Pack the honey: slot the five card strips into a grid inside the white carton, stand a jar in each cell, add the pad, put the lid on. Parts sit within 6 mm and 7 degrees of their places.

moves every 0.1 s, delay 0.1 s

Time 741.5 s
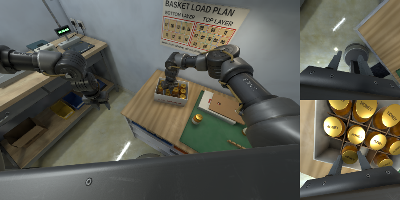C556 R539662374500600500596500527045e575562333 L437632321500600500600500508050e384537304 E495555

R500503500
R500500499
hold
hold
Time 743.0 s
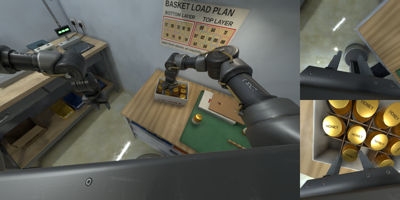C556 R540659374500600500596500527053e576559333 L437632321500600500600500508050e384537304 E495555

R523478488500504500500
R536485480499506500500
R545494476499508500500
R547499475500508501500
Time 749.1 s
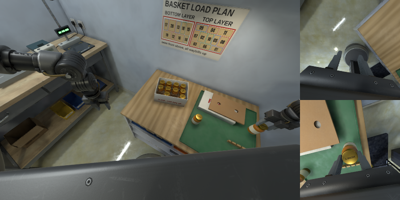C556 R674646302500600500584500445045e663555247 L436632321500600500600500508050e384537304 E495555

R473465517500497500500
R461478523500497500500
R453488527500496500500
R450495528500496500500
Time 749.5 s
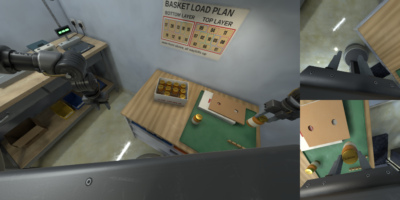C556 R659635311500600500586500449045e663554252 L436632321500600500600500508050e384537304 E495555

R450499527500496500500
R450499528500496501500
R451499528500496501500e488494542 Le501500500
R450499528500496500500e486490543
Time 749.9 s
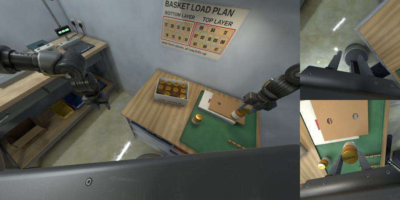C556 R641635321500600500588500453045e660553264 L436632321500600500600500508050e384537304 E495555

R450498528500496500500e481487545
R450499528500496500500e479483546
R451498528500496500500e473482547
R451498527500496500500e471486545
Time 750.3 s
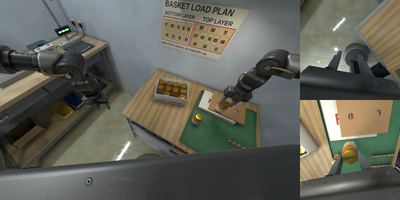C556 R617635335500600500591500459045e649546289 L437632321500600500600500508050e384537304 E495555

R451498527500496500500e470493542
R451498528500496501500e466496541
R452500527500496501500e465498538
R450499528501496500500e461497537
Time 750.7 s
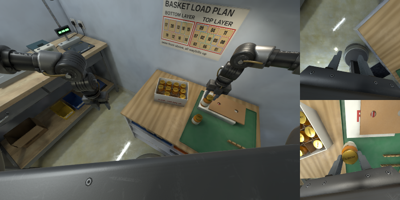C556 R598635345500600499593500464045e639544303 L436632321500600500600500508050e384537304 E495555

R450498528501496500500
R450498527500496500500 L499500499
R451498528500496500500
R451499527500496500500
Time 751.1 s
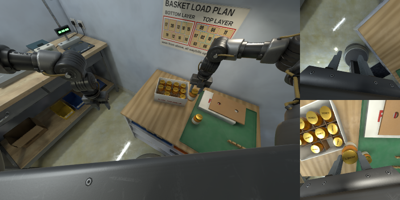C556 R577635357500600500595500470045e621543318 L436632321500600500600500508050e384537304 E495555

R454499526501496500500
R459498523501497500500
R469498517501498500500
R480499511500498500500
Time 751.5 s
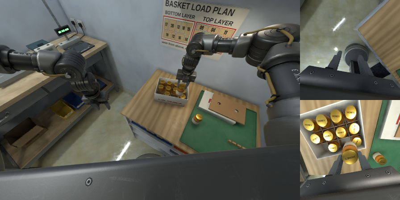C556 R557635368501600500597499475045e598544329 L437632321500600500600500508050e384537304 E495555

R490499505
hold
hold
R500499500
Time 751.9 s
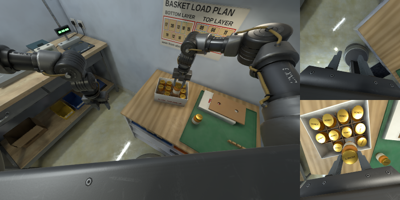C556 R554635370500600500597499476045e595544330 L436632321500600500600500508050e384537304 E495555

hold
hold
hold
hold
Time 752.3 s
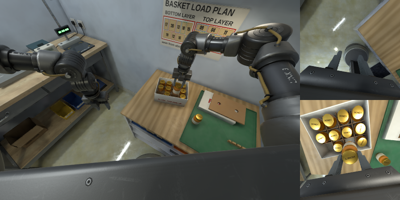C556 R554635370500600500597499476045e594544330 L436632321500600500600500508050e384537304 E495555

R501498499
R502498498
hold
hold
hold
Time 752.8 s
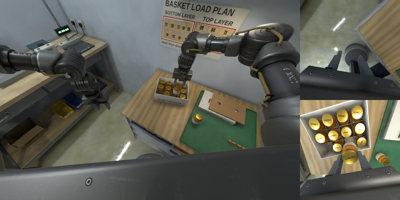C556 R555635370500600500597500476045e595544330 L436632321500600500600500508050e384537304 E495555

R500506500
R500514499
R500523499 L501500500
R499527499e496515502
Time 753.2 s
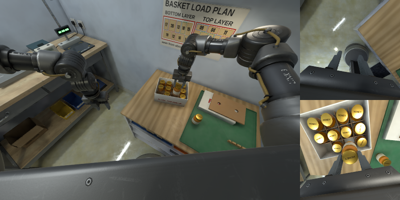C556 R555638370500600500597499476045e595546330 L436632321500600500600500508050e384537304 E495555

R500529499e496516502 Le499500500
R500525500e497515501 Le499500500
R500524499e496516501
R500524499e496516500
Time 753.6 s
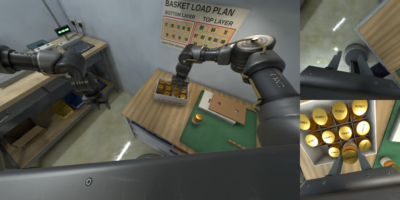C556 R555650369500600500597500476045e593553331 L437632321500600500600500508050e384537304 E495555

R500524500e496517499
R500523500e496516499
R500517500e497512499
R500511499e497506500
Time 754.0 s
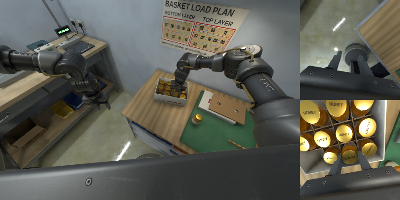C556 R555661369500600500597500476045e591561331 L437632321500600500600500508050e384537304 E495555

hold
hold
R499500500 L499500499
hold
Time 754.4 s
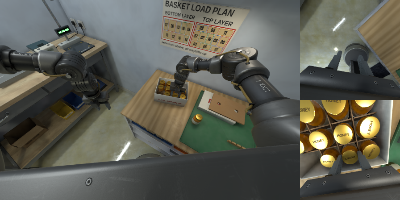C556 R555664369500600500597500476045e590563331 L437632321500600500600500508050e384537304 E495555

hold
R500500500501500500510
R500500500501500501508
hold
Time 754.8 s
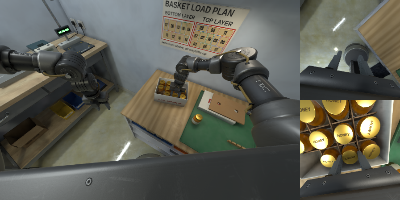C556 R555664370500600500597500476045e590563331 L436632321500600500600500508050e384537304 E495555

R500500500500500500500
hold
hold
R501492499
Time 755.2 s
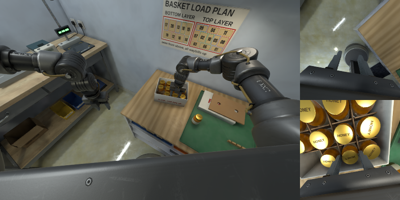C556 R554664370500600500597500476053e590563331 L436632321500600500600500508050e384537304 E495555

R501484499 L501500500
R503476497500499500500
R506473491499498500509
R514477481500495500500
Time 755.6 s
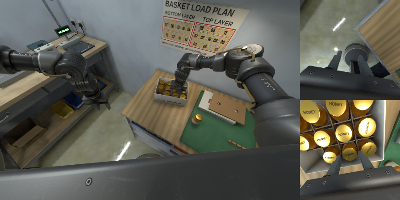C556 R555657369500600500597500477053e594557330 L437632321500600500600500508050e384537304 E495555

R523486469500492500500
R529495461500489500500
R532500458499488500500
R533503457499488500500
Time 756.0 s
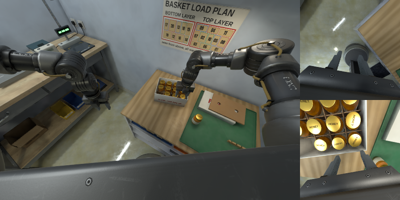C556 R565651355500600501599500490062e612553324 L437632321500600500600500508050e384537304 E495555

R532503457499488500500e539497477
R531502458500488500500e537496476 L499500500
R531502458500488500500
R529502460499489500500
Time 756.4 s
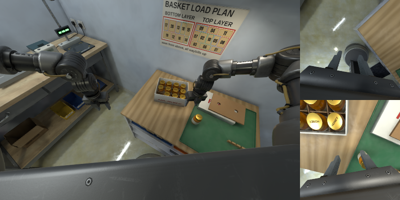C556 R579653337500600501600500508062e628553313 L437633321500600500600500508050e384538304 E495555

R527502464499491500500
R520502475500493500500
R512501484500496500500
R505500492499498500500
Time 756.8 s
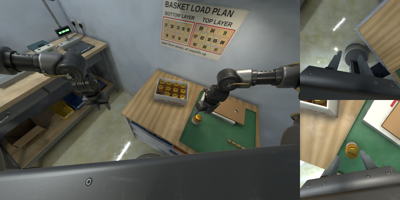C556 R589654324500600501598500520062e638554304 L436633321500600500600500508050e384538304 E495555

hold
R500500500
hold
hold
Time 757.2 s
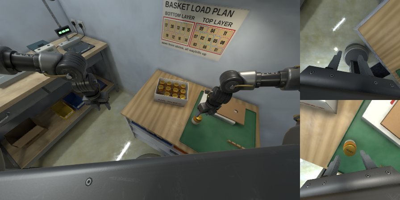C556 R590654322500600500598500521062e639554303 L437633321500600500600500508050e384538304 E495555

hold
hold
R499500501
hold
R499500500
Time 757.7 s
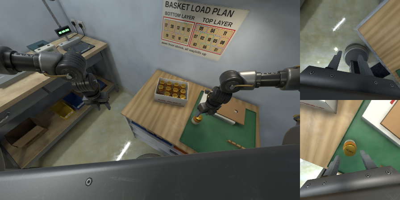C556 R590654322500600500598500521062e639554304 L437633321500600500600500508050e384538304 E495555

hold
hold
R500505500
R500511500
R500518501
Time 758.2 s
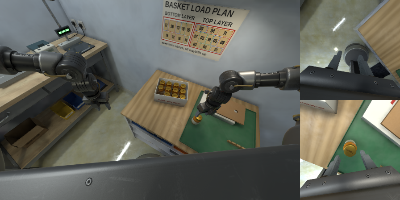C556 R590655322500600500598500521062e638554304 L437633321500600500600500508050e384538304 E495555

R500521501
R500519500
R501513500
R501507500
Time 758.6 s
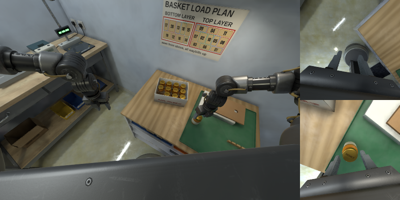C556 R590664322500600499598500521062e637560305 L437633321500600500600500508050e384538304 E495555

hold
hold
R500499500500500500472
Re499496502
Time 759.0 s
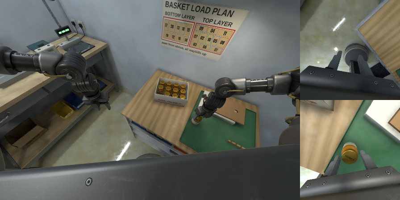C556 R590665323500600500598500521062e637560305 L437633321500600500600500508050e384538304 E495555

hold
hold
hold
hold
hold
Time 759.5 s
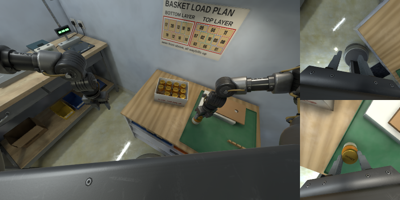C556 R590664323500600500598500521045e637559305 L437632321500600500600500508050e384537304 E495555

hold
R500492500
R500481500
R499467500
R498456500
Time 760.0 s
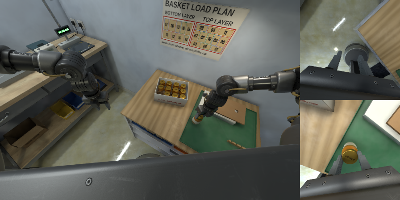C556 R590659323500600500598500521045e638554304 L436632321500600500600500508050e384537304 E495555

R495451503500499500500
R490453507500498500500
R479463517500497499500e482475516
R468475527500496499500e469480528
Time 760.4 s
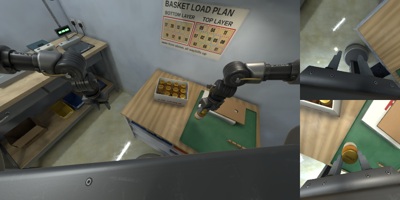C556 R588642324500600500597500523045e638546304 L436632321500600500600500508050e384537304 E495555

R460487533500495500500e462487532
R457494535500494500500e458493532
R457498535500494500500e457497530
R458498535501494500500e455499527
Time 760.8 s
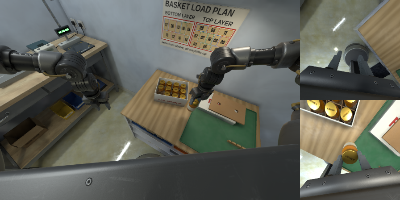C556 R570635339501600499595500531045e618540319 L437632321500600500600500508050e384537304 E495555

R458498534501494501500e456499523
R457499535501494501500e454500521
R458499535500494500500
R457499535500494500500
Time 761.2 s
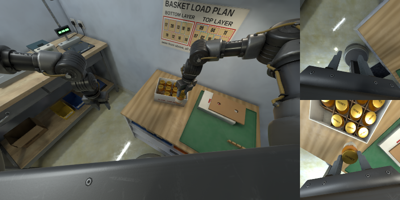C556 R552635354500600500592500539045e598541329 L436632321500600500600500508050e384537304 E495555

R457498535501494500500
R459499534501494500500
R461499532501494500500 L500499499
R466499529501495500500
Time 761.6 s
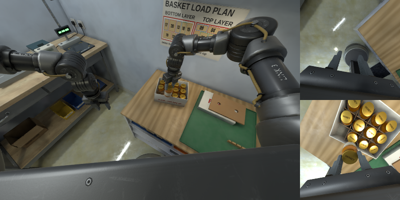C556 R534635369500600499588500547045e575542333 L437632321500600500600500508050e384537304 E495555

R474498522501496500500
R483498515
R492499507501499500500
R499499502
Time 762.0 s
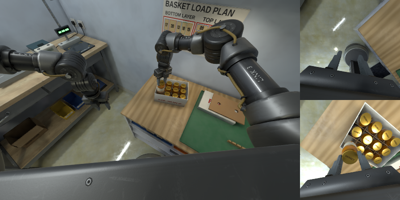C556 R524635377500600500586500551045e562544333 L437632321500600500600500508050e384537304 E495555

hold
hold
hold
R499499499
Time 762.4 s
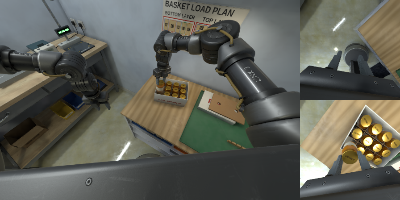C556 R524635378500600500586500552045e561544333 L436632321500600500600500508050e384537304 E495555

R499500499
R500506500
R501513500
R501522500
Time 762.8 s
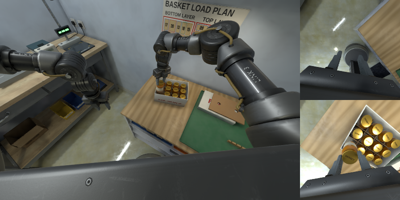C556 R524637378500600500586500551045e561546334 L437632321500600500600500508050e384537304 E495555

R500527500
R500528499
R500526499
R501525500
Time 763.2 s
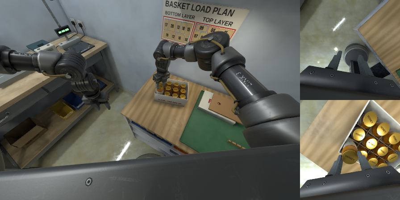C556 R524647377500600500586500552045e560553333 L436632321500600500600500508050e384537304 E495555

R502524501
R502524501
R501522500
R500518500
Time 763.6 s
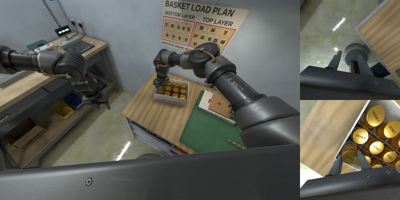C556 R524660378500600500586500552045e556563333 L436632321500600500600500508050e384537304 E495555

R500511500
R500504500
hold
hold
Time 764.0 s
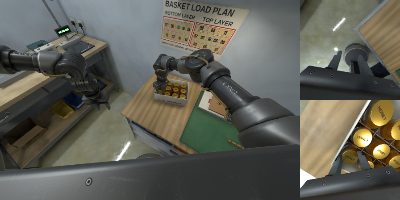C556 R524664378500600500586500551045e555566332 L437632321500600500600500508050e384537304 E495555

R499500499500500500510
R499500499500500500504
hold
R500500500
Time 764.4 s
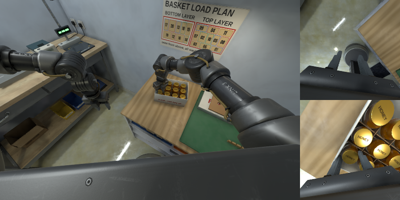C556 R524664378500600500586500551049e555566332 L436632321500600500600500508050e384537304 E495555

hold
hold
R501492500
R502483499
R505475499500501500500
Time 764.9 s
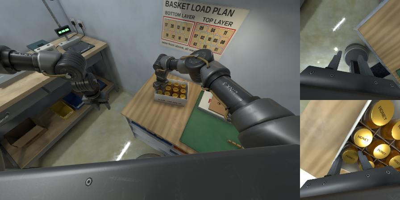C556 R524663378500600500586500552049e555565332 L437632321500600500600500508050e384537304 E495555

R511472497500503500540
R525477494500506500540
R540485491499509500540
R549493489499511500540e551488498
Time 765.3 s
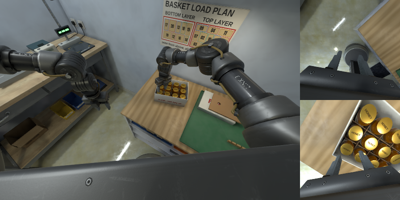C556 R532652376500600501589499546069e571555334 L437632321501600500600499508050e384537304 E495555

R553498488500513500534
R552500487500513500500
R552499487500513501500
R552499488499512500500
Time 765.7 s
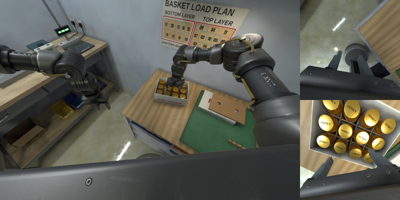C556 R554651371500600501596500529110e594552331 L436632321500600500600500508050e384537304 E495555

R553500488499512500500
R553500488500513500500
R554500487500513500500
R553500487500512500500
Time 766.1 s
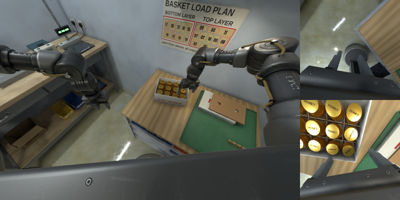C556 R577651366500600501599500510110e613552323 L436632321500600500600500508050e384537304 E495555

R553500487500512500500e536495478
R552500488500513500500e533495478
R552500488499513500500
R553500487499513500500
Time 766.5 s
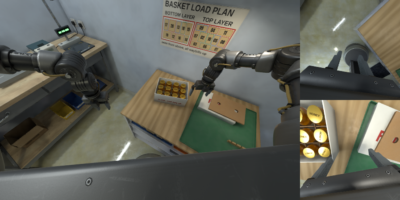C556 R597651361500600501600500494110e625551316 L436632321500600500600500508050e384537304 E495555

R552499488500512500500
R553500487500512499500
R553500487500513499500
R553500488500513500500 L500500500
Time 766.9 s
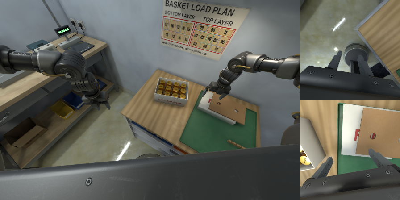C556 R622651355500600500596500473110e639552303 L436632321500600500600500508050e384537304 E495555

R553500488500513500500
R553501488500512500500
R550503488500512500500
R542511490500510499500
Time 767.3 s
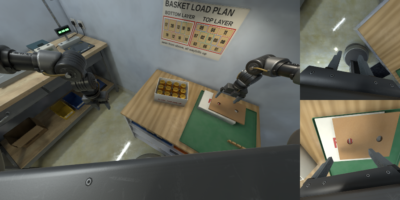C556 R645651350499600500589501455110e645553295 L437632321500600500600500508050e384537304 E495555

R531519492500507499500
R518521496500504499500
R508518499e496508505
R501510501e496502504
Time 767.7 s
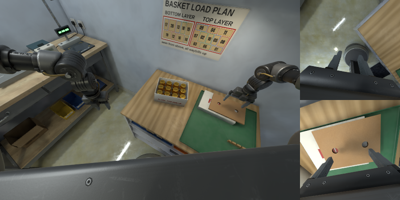C556 R657658347500600500585500447110e645557295 L437632321500600500600500508050e384537304 E495555

hold
hold
hold
hold
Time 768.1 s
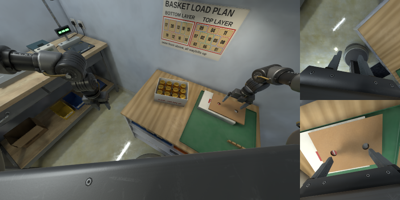C556 R657661348500600500585500447110e645558296 L437632321500600500600500508050e384537304 E495555

R500507500
R499515500
R498519501
R498521502
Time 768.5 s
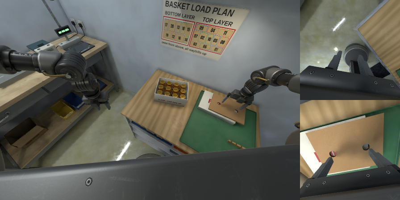C556 R657664347500600500585500447110e644560297 L437632321500600500600500508050e384537304 E495555

R499518501
R500514500
R501511500
R501510499
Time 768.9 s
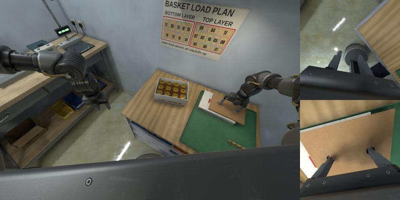C556 R656672348500600500585500447110e641566299 L437632321500600500600500508050e384537304 E495555

hold
R499502500
R499501501
hold
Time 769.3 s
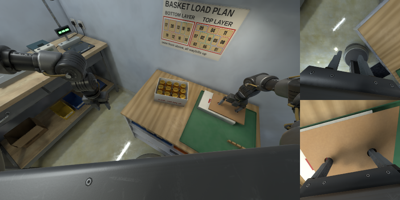C556 R657674348500600500585500447109e640567300 L437632321500600500600500508050e384537304 E495555

R499500501500500500480
hold
hold
hold
hold
